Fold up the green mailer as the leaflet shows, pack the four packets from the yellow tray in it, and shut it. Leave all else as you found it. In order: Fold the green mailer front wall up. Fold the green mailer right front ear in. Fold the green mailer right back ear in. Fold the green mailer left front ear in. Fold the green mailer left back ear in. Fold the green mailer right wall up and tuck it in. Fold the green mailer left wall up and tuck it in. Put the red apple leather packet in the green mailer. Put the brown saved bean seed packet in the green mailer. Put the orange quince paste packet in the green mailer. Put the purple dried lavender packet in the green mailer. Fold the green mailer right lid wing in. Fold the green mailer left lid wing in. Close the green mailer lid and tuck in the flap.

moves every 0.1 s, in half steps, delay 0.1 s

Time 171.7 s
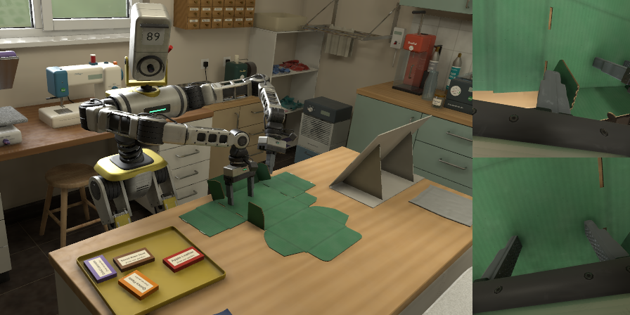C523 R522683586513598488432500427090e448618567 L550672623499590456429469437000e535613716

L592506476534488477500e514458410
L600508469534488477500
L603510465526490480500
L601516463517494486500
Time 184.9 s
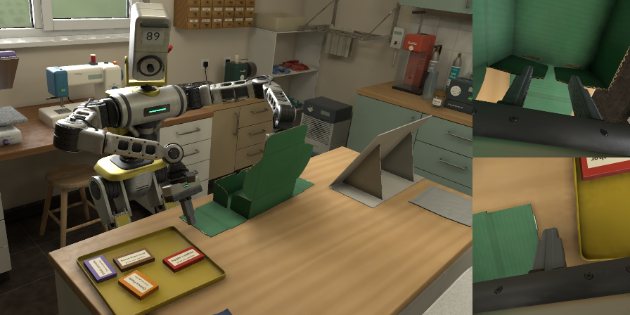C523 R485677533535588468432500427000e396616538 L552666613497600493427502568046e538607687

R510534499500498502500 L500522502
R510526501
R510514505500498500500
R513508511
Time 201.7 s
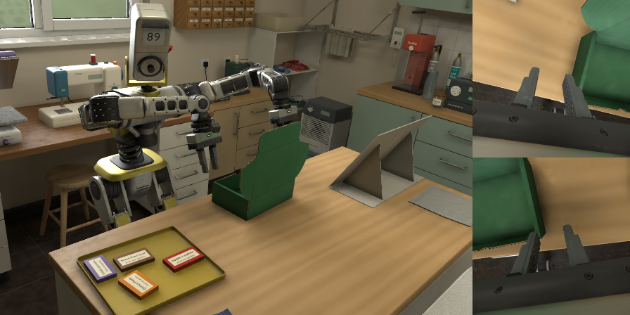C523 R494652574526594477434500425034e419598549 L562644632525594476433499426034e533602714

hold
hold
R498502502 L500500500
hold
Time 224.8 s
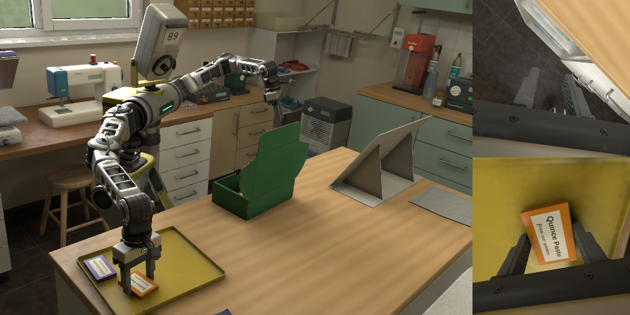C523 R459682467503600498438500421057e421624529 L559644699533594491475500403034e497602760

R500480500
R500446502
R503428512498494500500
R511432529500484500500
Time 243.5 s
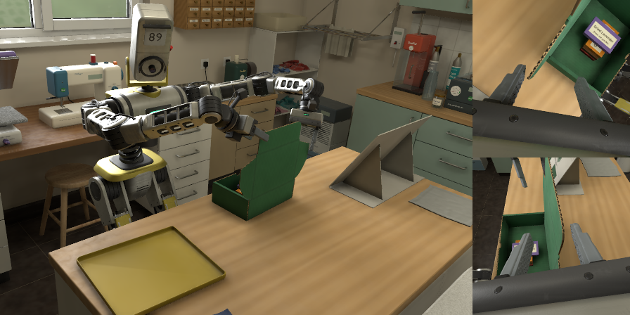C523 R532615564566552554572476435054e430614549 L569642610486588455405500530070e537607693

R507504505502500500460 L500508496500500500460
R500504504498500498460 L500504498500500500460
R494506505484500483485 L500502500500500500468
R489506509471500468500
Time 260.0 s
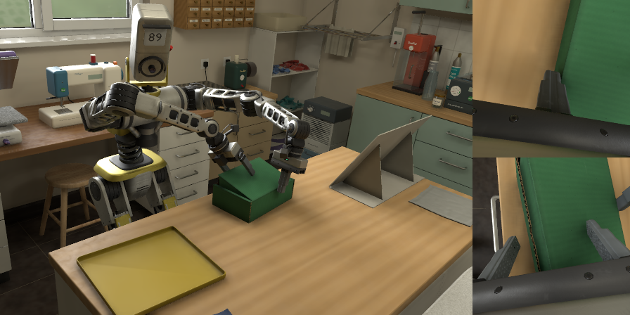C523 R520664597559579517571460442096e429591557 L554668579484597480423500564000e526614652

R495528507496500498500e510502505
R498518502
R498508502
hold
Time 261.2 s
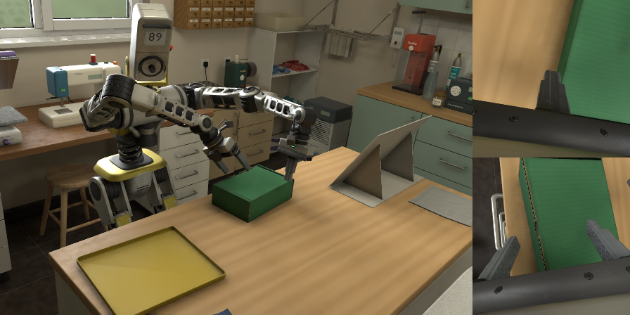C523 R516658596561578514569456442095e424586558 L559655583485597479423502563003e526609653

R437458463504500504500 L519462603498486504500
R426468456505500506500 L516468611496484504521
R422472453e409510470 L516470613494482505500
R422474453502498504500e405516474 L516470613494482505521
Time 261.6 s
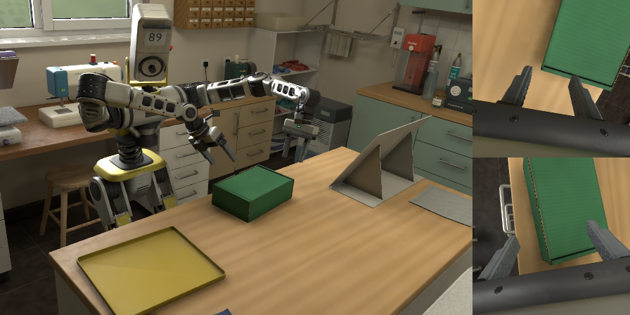C523 R502648588560579515570459441095e406586550 L563646604485596475417501555058e534601678

R422474453503500506500e406524478 L514470613496482504500
R428476454505500506500e414528484 L513474603496484504500
R455486472 L510484565498490502500
hold
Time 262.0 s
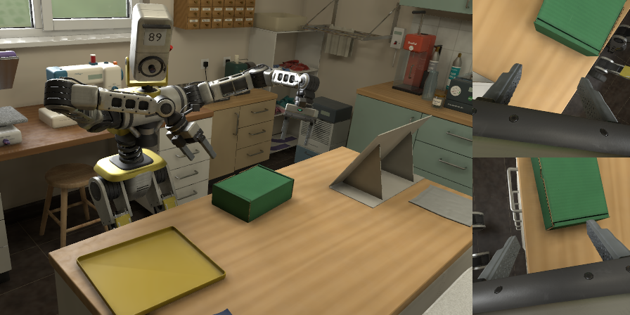C523 R484641578558580518571462440095e384591545 L567639630486594468409501542079e534600706

R500502498
hold
R500500500
hold
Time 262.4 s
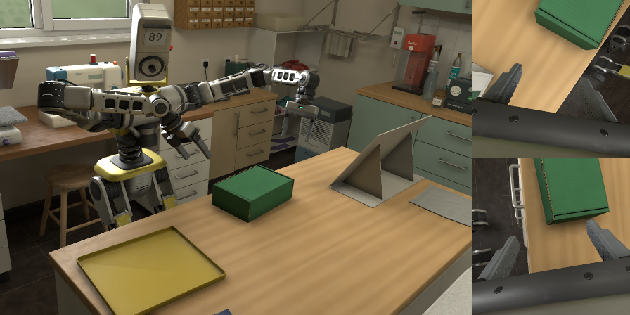C523 R483641577557580518571463441095e384591545 L567639631486594469409500542079e534600706

L500500500
hold
hold
hold
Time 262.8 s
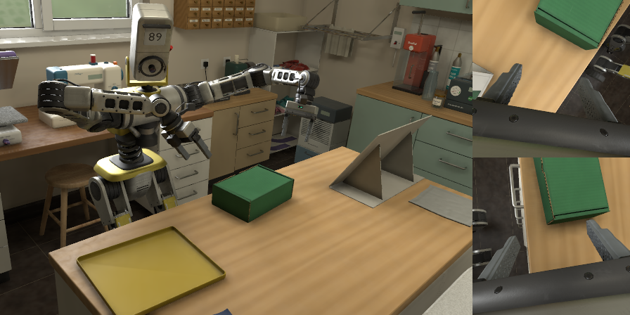C523 R484641577557580518571463441095e384591545 L567639631486594469409500542079e534600706

hold
hold
hold
hold
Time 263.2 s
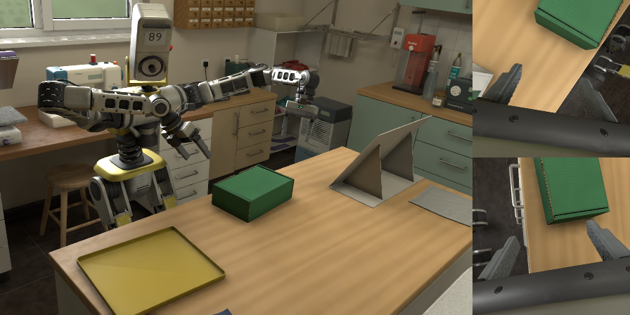C523 R484641577557580518571463441095e384591545 L567639631486594469409500542079e534600706

done
